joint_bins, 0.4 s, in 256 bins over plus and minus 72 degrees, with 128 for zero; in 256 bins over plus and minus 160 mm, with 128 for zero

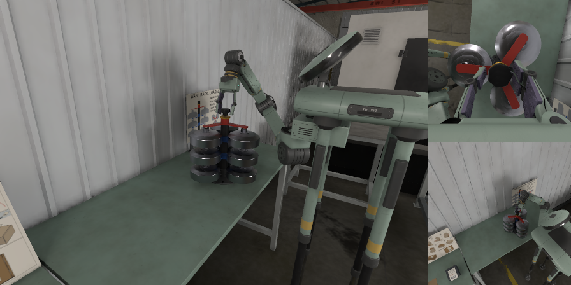R joints 49 111 -39 101 -43 111 -15, 532 99 343, -4 34 -94, 99 10 -1, 53. Torso joints 602. Base. Camera 18 1050 568, 49 -81 -33, -85 -52 2

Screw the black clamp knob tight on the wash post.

126 137 114 116 143 134 65 112 127 128 128 128
